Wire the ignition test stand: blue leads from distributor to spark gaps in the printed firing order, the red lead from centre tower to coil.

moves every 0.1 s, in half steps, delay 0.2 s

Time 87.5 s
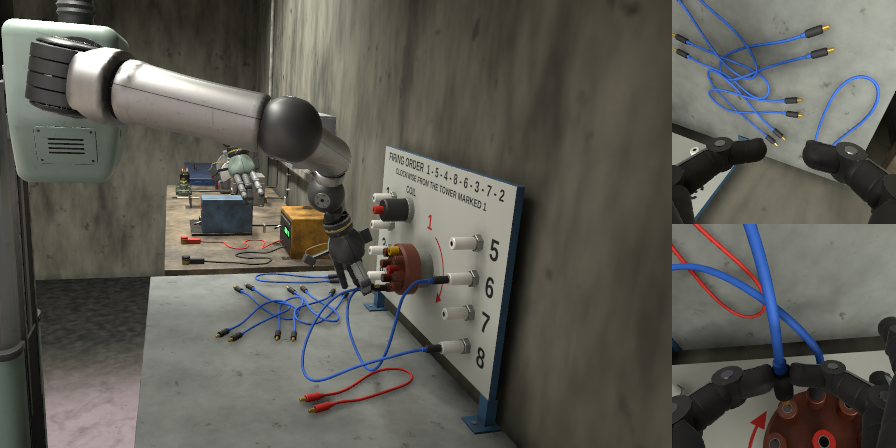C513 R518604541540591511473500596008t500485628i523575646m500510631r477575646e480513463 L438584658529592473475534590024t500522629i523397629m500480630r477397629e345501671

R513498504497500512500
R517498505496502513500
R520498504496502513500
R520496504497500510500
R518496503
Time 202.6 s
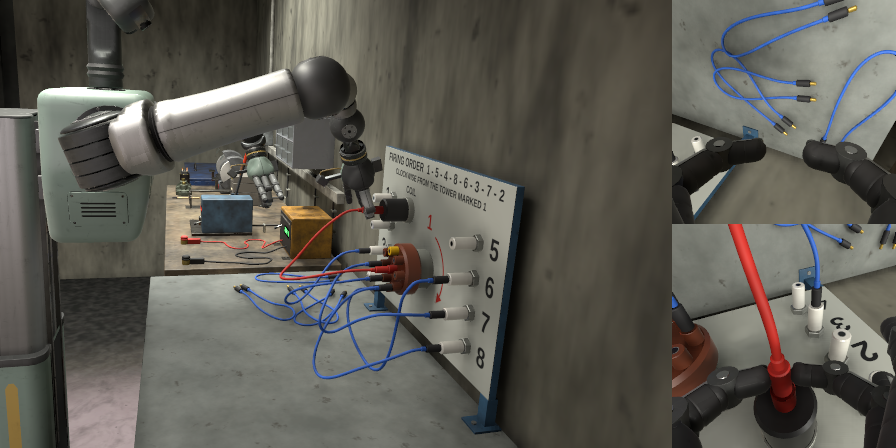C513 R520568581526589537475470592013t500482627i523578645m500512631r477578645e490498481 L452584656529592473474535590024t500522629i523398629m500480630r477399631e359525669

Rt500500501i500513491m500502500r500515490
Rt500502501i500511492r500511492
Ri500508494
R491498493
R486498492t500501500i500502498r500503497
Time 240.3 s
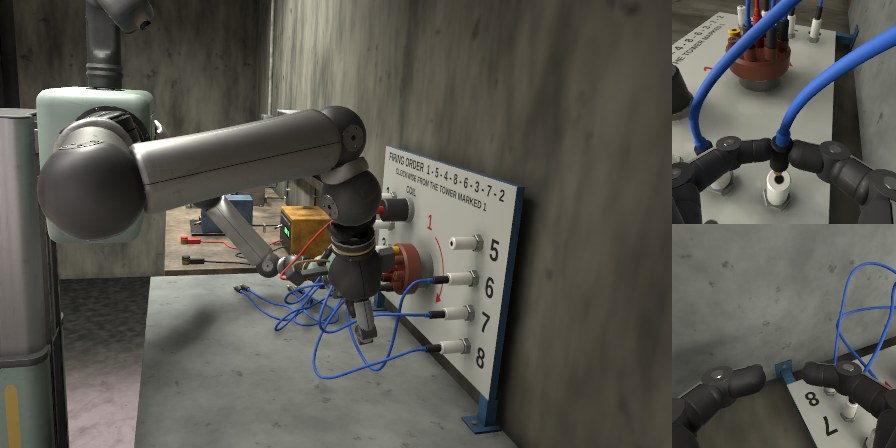C513 R511584449511592538474466590024t500478628i523603629m500520631r477603629e438525389 L512617603564484425505598483008t500512628i523400632m500486631r477401632e406575650

hold
hold
L508500502500506500500
L517500505499510502500
L519500506499510502500
L517500505
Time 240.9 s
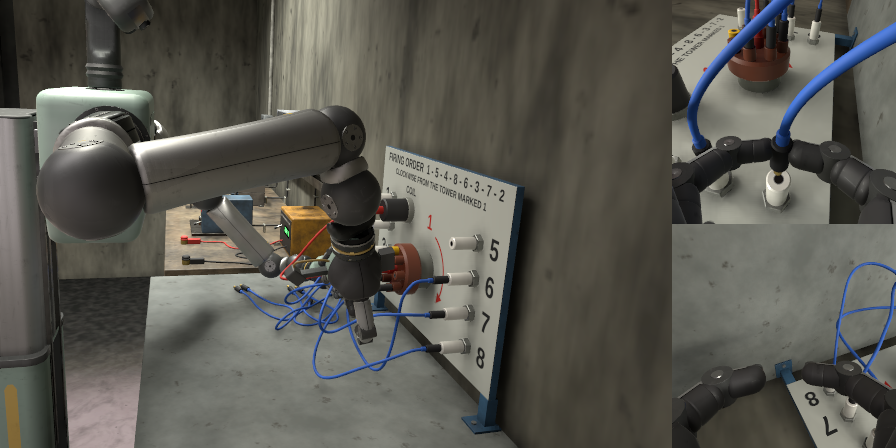C513 R511584449511592538474466590024t500478628i523603629m500520631r477603629e438525389 L513617603562484423504598483008t500512628i523398630m500486631r477397628e407575649

L515500504500502500500
L513498506
L513498504
L513498506
L509498505
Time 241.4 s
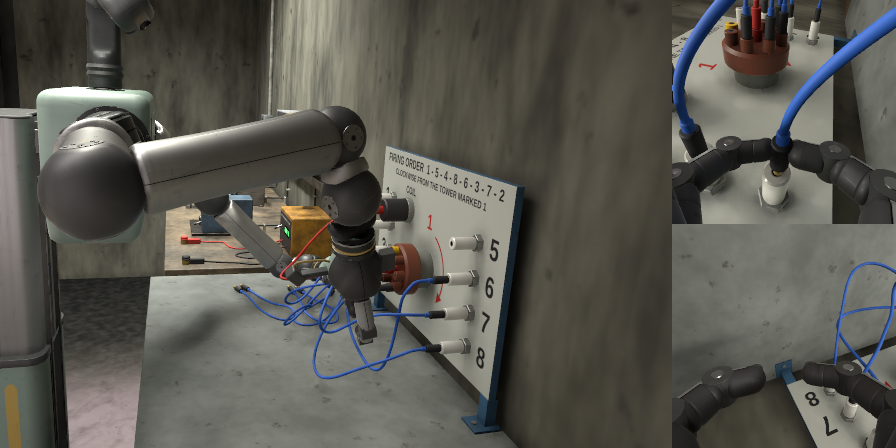C513 R511584449511592538474466590024t500478628i523603629m500520631r477603629e438525389 L518617604559484421503598482008t500512628i523398630m500486631r477397628e412578644

hold
hold
hold
hold
L505498504
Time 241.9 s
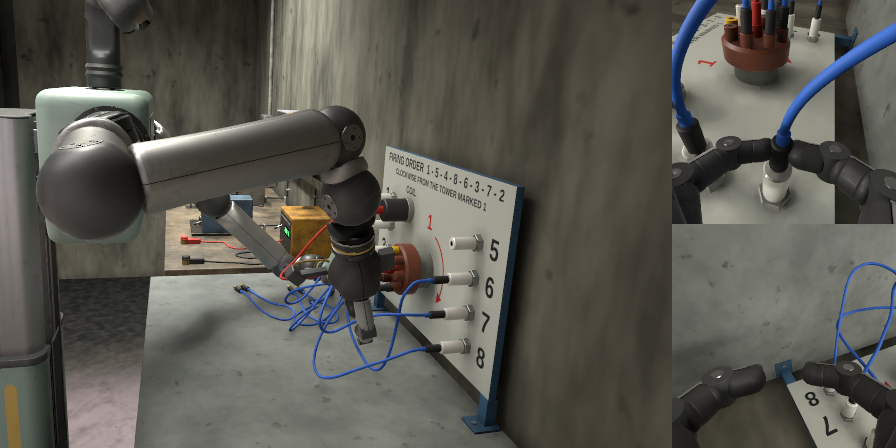C513 R511584449511592538474466590024t500478628i523603629m500520631r477603629e438525389 L519617605559484421503598482008t500512628i523398630m500486631r477397628e413579642

L509498505
L513496506
L515496506
L515498506
L515498506e520504481
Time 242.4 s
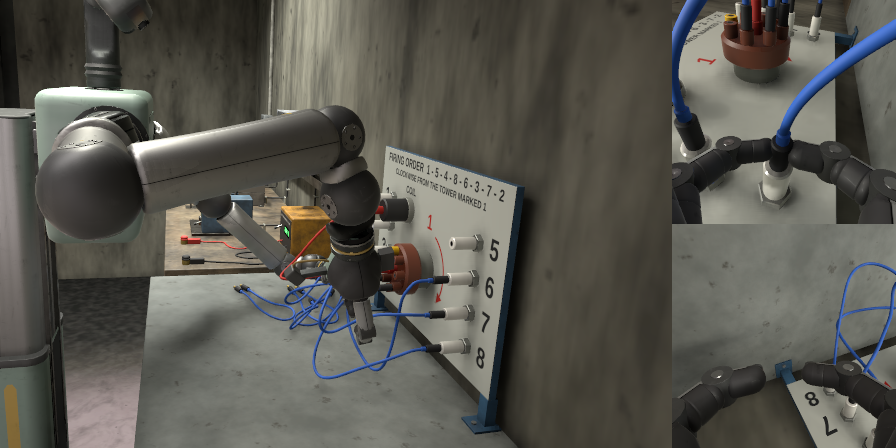C513 R511584449511592538474466590024t500478628i523603629m500520631r477603629e438525389 L521617605559484421503598482008t500512628i523398630m500486631r477397628e415579641

hold
hold
hold
hold
L503498503500500500500t500494497m500511495
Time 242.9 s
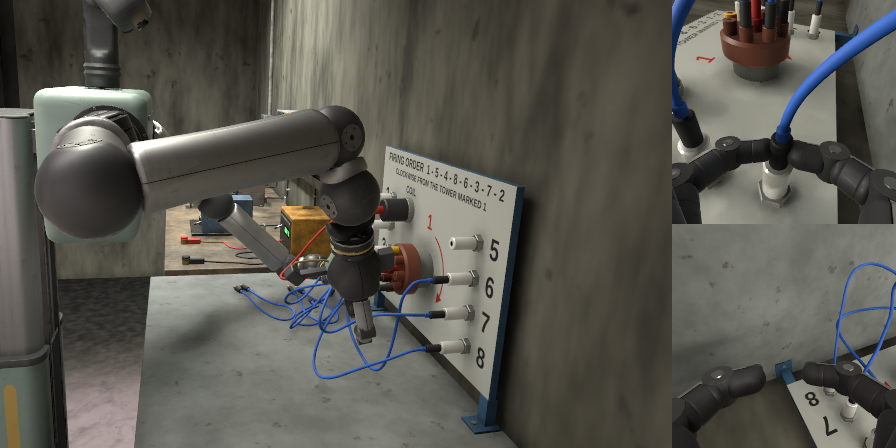C513 R510584449511592538474466590024t500478628i523603629m500520631r477603629e438525389 L522617606559484421503598482008t500511628i523398630m500485631r477397628e417580639

L496498499t500498499i500499499m500504499
L496500499500502500500t500501500i500499500m500500501
Lm500499500
Lt500501500
Lt500501500i500501501m500500499
Lt500504500i500502502m500498500
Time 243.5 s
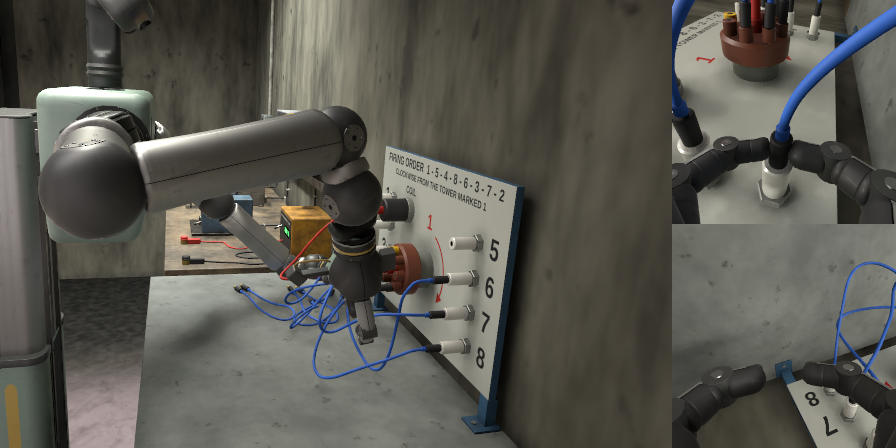C513 R511584449511592538474466590024t500478628i523603629m500520631r477603629e438525389 L522617606558484420503598483011t500512628i523399630m500484631r477397628e416579640

Lt500509500i500501501m500495499
Lt500508501i500499499m500495500
Lm500497500r500500501
Lm500501500
Li500499499
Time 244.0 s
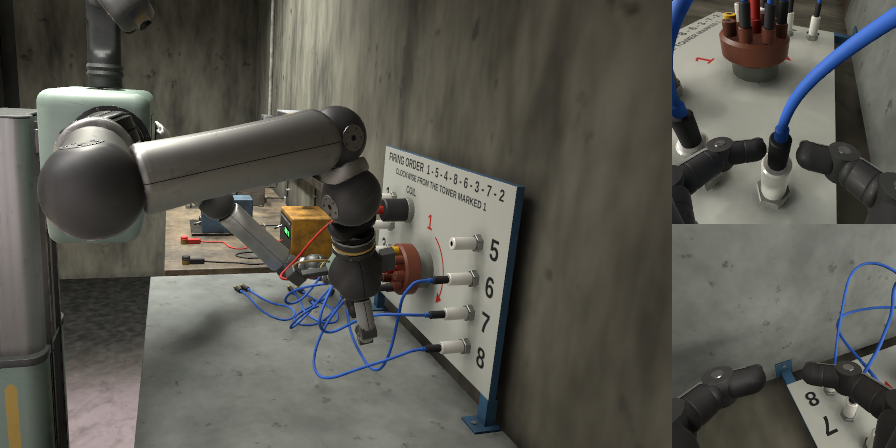C513 R511584449511592538474466590024t500478628i523603629m500520631r477603629e438525389 L522618605558484420502598483022t500519628i523399631m500479630r477397628e416579640

Lm500501500
hold
L485500508
L464502525
L442494544508500502500
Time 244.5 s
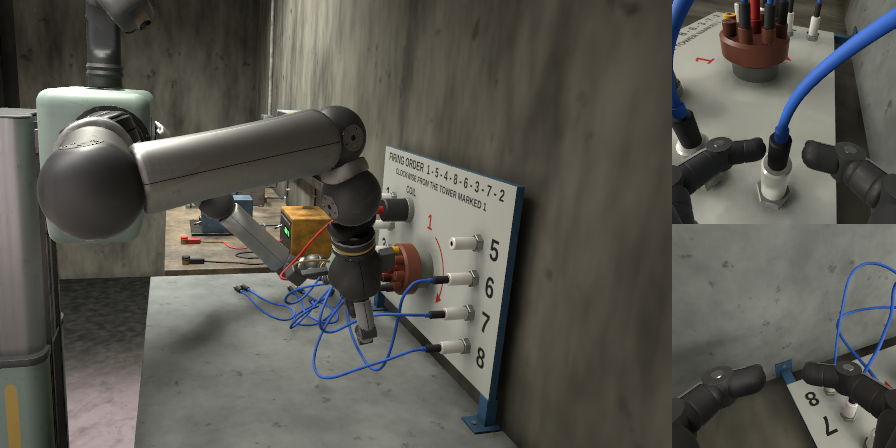C513 R511584449511592538474466590024t500478628i523603629m500520631r477603629e438525389 L522618605558484420502598483024t500522629i523398629m500480630r477398630e416579640

L423476559521498506500
L413460565533498509500
L413454565542498514500e418348599
L419454556546500515500e407360571
L423454551549502516500e399384546
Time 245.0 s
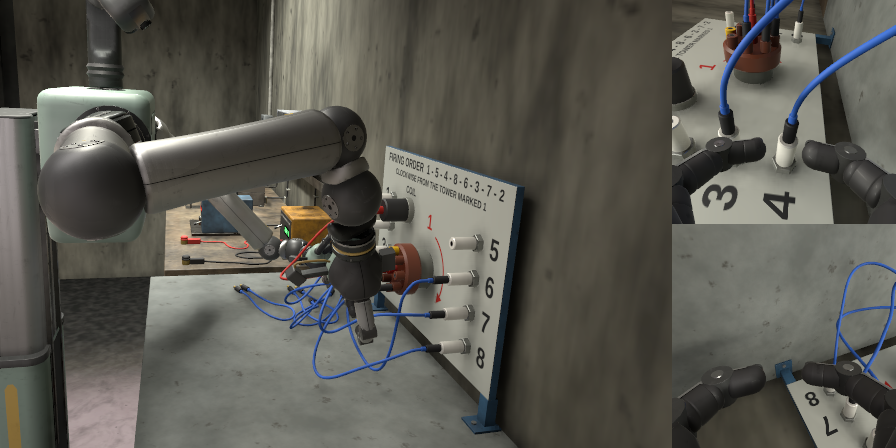C513 R511584449511592538474466590024t500478628i523603629m500520631r477603629e438525389 L506614617560499420498600497024t500522629i523398629m500480631r477399630e402562659

L426454548551504517500e403408526
L426452549553506517500
L425450551555508520500
L423450553556510522500
L417446557560510523500
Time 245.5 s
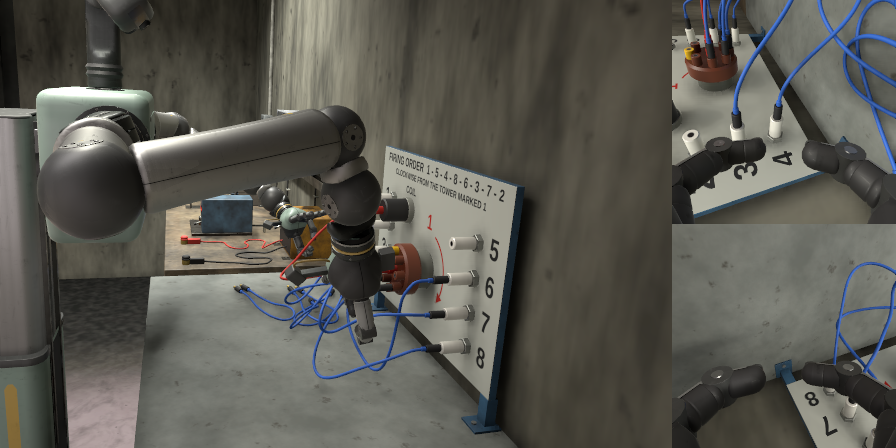C513 R511584449511592538474466590024t500478628i523603629m500520631r477603629e438525389 L485603632557542430484590541024t500522629i523398629m500480631r477399630e375532671

L414444561560512523500
L413444563555512524500
L421448558546510521500
L437458546534508518500
L457472533521506512500
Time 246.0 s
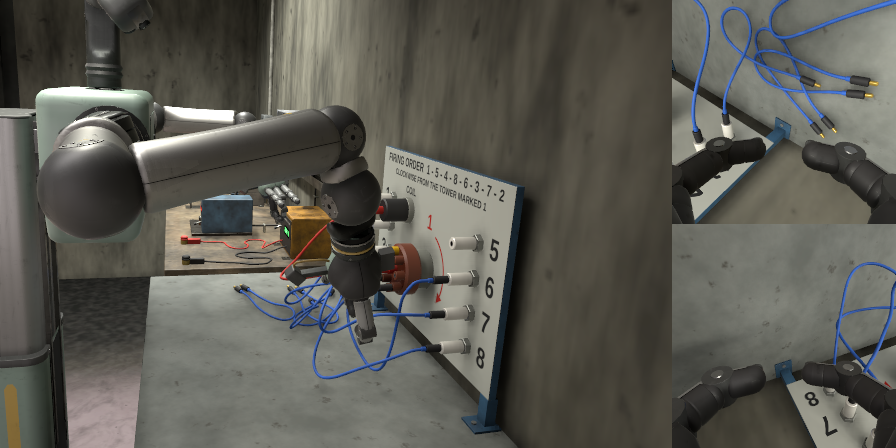C513 R511584449511592538474466590024t500478628i523603629m500520631r477603629e438525389 L462590648539583460474552581024t500522629i523398629m500480631r477399630e360526669

L479484517510502507500
hold
hold
hold
hold
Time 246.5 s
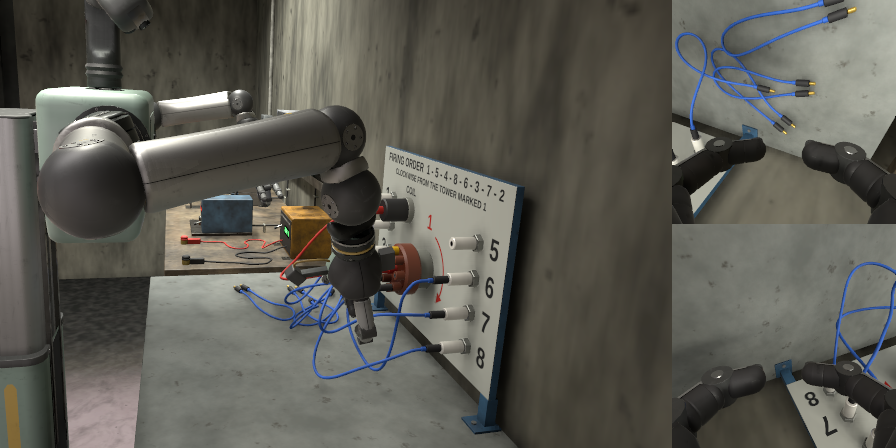C513 R511584449511592538474466590024t500478628i523603629m500520631r477603629e438525389 L451584656529592474473534590024t500522629i523398629m500480631r477399630e358525669

hold
B501505500
B501516500
B500530499
B500542499
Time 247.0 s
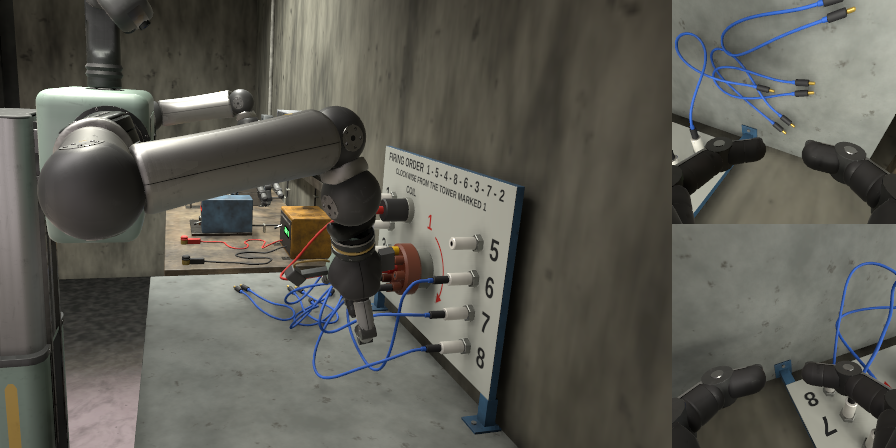C513 R511584450511592538474465590024t500478628i523603629m500520631r477603629e438525389 L451583657529592474473534590024t500522629i523398629m500480631r477399630e359525670

B500552500
B500558500
B501559499
B501556499
B500550500
